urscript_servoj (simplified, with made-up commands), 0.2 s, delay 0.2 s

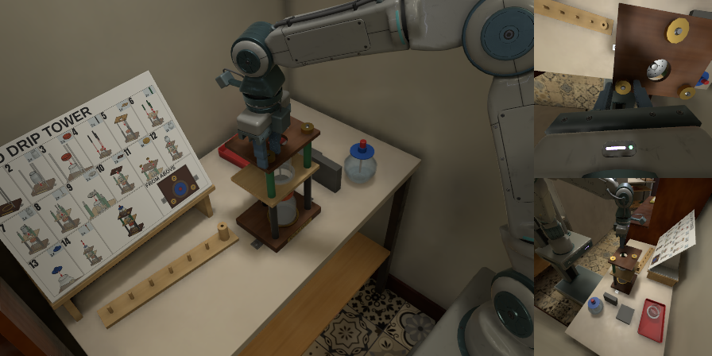R joints 24 26 44 91 -19 71 -172, 563 63 286, -1 0 -100, 25 -97 0, 37. Torso joints 434. Camera 88 473 844, 54 -46 -70, -69 -72 -7
servoj([0.4272, 0.4533, 0.7594, 1.5948, -0.3260, 1.2363, -3.0038])
rq_move(169)
set_torso([0.434])

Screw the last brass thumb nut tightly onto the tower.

servoj([0.4870, 0.4784, 0.8528, 1.5905, -0.3708, 1.2510, -3.0074])
set_torso([0.433])
